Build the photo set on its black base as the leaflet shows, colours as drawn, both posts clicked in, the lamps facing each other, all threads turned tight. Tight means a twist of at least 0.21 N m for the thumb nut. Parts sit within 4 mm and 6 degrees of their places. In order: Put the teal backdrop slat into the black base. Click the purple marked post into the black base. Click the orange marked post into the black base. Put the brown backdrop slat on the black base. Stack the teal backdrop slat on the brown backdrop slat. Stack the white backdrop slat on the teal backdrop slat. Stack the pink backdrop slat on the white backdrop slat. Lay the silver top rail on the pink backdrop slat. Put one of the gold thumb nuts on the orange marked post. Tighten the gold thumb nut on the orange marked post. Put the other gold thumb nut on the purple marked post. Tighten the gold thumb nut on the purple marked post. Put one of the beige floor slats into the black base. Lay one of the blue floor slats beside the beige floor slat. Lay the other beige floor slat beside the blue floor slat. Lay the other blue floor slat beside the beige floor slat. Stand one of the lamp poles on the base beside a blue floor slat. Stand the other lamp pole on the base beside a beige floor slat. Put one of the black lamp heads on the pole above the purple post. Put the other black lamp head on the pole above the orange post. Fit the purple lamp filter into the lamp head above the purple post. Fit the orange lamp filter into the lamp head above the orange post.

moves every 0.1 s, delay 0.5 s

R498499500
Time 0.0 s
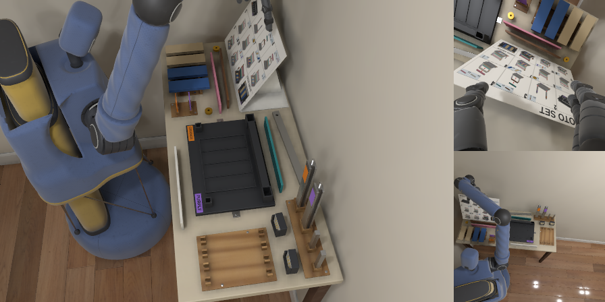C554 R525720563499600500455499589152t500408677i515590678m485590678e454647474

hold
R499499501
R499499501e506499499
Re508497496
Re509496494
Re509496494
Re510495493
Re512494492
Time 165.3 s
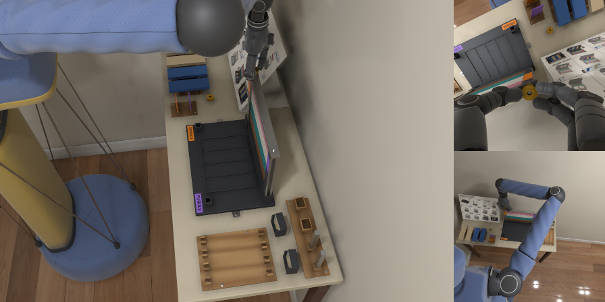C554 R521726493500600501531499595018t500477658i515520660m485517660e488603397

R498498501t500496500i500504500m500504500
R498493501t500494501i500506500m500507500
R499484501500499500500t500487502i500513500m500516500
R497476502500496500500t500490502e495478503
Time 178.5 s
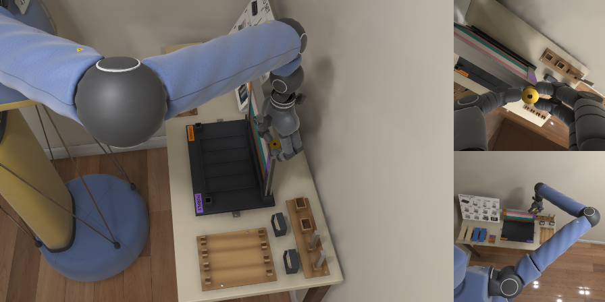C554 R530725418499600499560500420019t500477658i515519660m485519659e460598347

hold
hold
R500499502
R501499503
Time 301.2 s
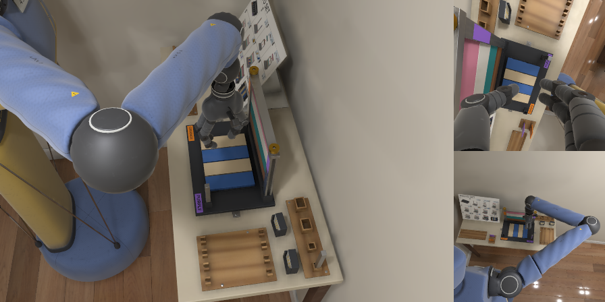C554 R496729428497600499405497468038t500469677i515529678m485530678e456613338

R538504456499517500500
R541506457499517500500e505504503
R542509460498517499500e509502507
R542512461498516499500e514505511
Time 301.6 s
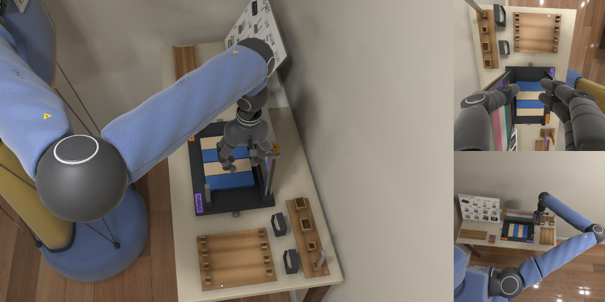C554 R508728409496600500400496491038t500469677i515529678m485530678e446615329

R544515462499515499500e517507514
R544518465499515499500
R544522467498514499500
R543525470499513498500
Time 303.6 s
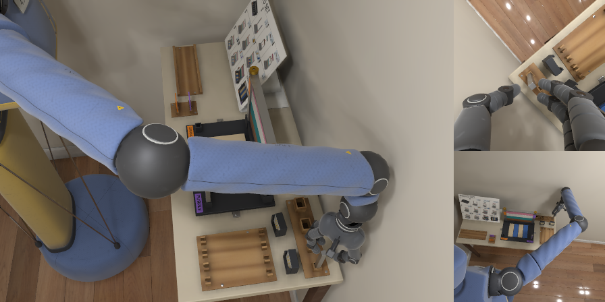C554 R564759357496600502420495559031t500472677i515526678m485526678e466632347

Rt500505500i500494500m500495500
Rt500505500i500494500m500494500
Rt500505500i500494500m500494500
Rt500505500i500494500m500494500
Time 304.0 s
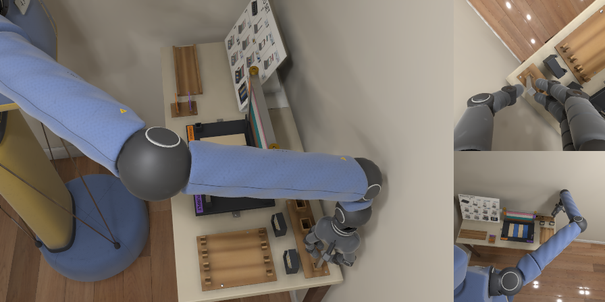C554 R564765357496600502420496559021t500478677i515521678m485521678e466634347

Rt500500499i500499500m500494500
Rt500504498i500496498m500497498
Rt500510496i500492496m500494497
R498495501t500514494i500490495m500493496
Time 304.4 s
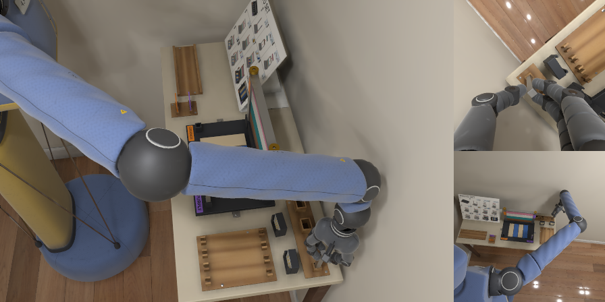C554 R564766357496600502420496559007t500484677i515514679m485514678e466635347

R498490501t500511496i500492497m500494498
R498482501m500494497
R497474502500499499500
R489466506500496500500t500511496m500493497
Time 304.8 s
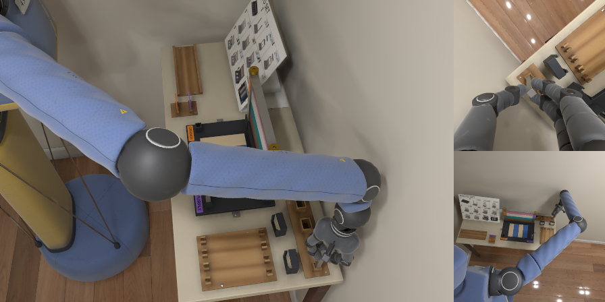C554 R564766357496600502420496559005t500484677i515512679m485511678e466635347

R479460512501493500500t500512495i500490496m500492497
R466461520501490500500t500513494i500489495m500491496
R456466528500488500500i500488495m500490496e476483477
R450472534500486501500t500513494
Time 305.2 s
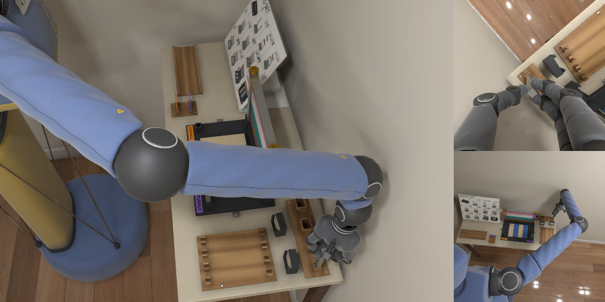C554 R564762358497600502419496559003t500486677i515511678m485511678e465633346

R449478537500485501500
R449484539500484501500
R450487542500484501500
R452490543500483501500e493495495
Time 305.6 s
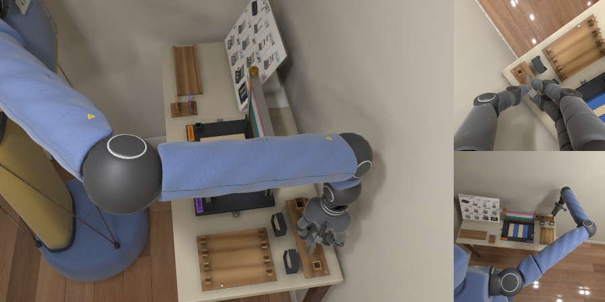C554 R553746364498600503413497549003t500486676i515511678m485511678e456625337

R454492546500483501500
R455493548500482502500
R456495550500482502500
R459496551500482501500e513495512
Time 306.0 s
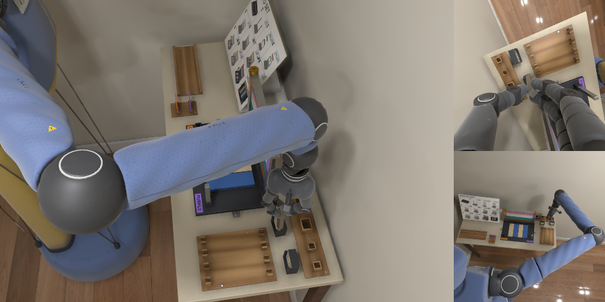C554 R532738380499600501404498528003t500486676i515511678m485511678e445621327

R461498553500481501500
R464499555500481501500
R466500555500482502500
R468501558500482502500e532495532
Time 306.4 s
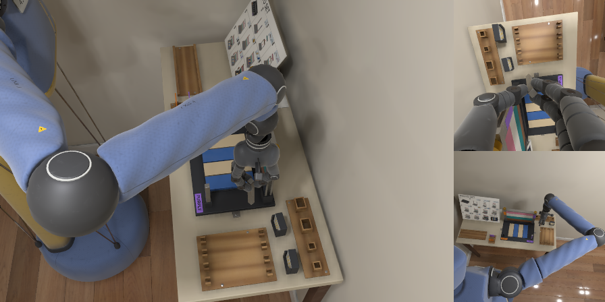C554 R515735397498600500400498506003t500486676i515511678m485511678e443619325

R470502559500482501500e534494537
R472502559500482501500e535496541
R473503560500483502500e536499545
R476505561501484501500e535501550
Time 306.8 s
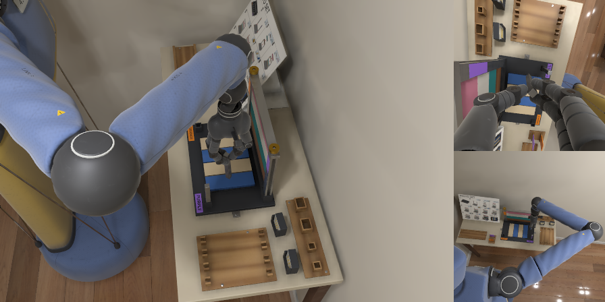C554 R497734421499600498403498475003t500486676i515511678m485511678e450617332

R478508561501484501500e534503553
R479510560501485501500e531506553
R480514560501486501500e529510556
R484521555501487501500e525516553
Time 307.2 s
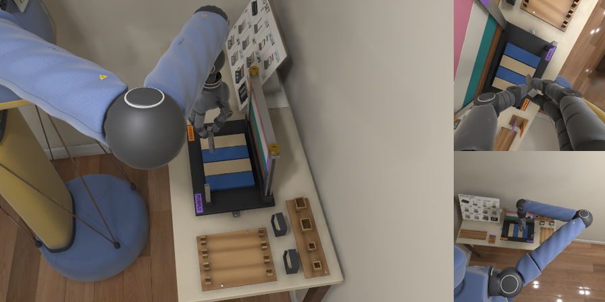C554 R487735443498600496412497453003t500486676i515511678m485511678e466614349

R487527547501489501500e520522548
R492528530501493500500e512523530
R495523514501495500500e506518511
R498512503
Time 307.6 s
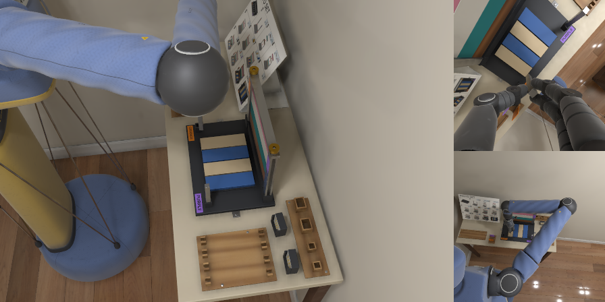C554 R476740473498600496427496432003t500486676i515511678m485511678e482614374

hold
hold
R499498502
hold
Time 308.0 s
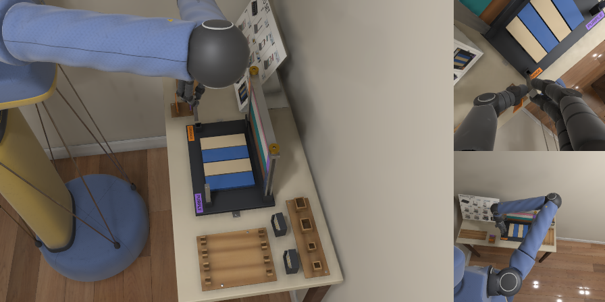C554 R472752490497600496438495422003t500486676i515511678m485511678e491622396

hold
R500499500
R502500499499501500500
R503501499
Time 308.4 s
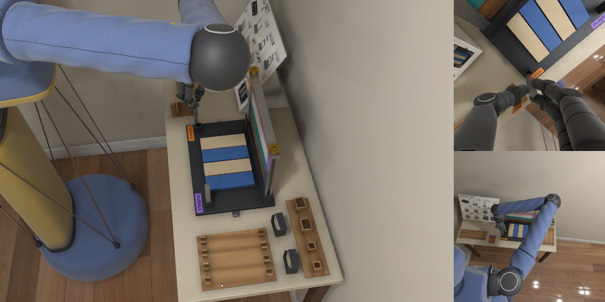C554 R472754490497600496439495421003t500486676i515511678m485511678e492624398

R503501499498502501500
R502502500
R500503501
R499504500
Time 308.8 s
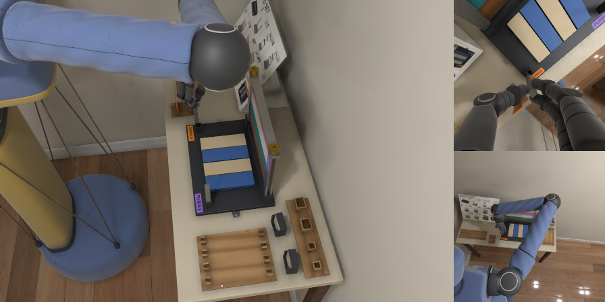C554 R472754490497600497439496421003t500486676i515511678m485511678e492624398

R499503500
R499502501
R498502501
R498503501
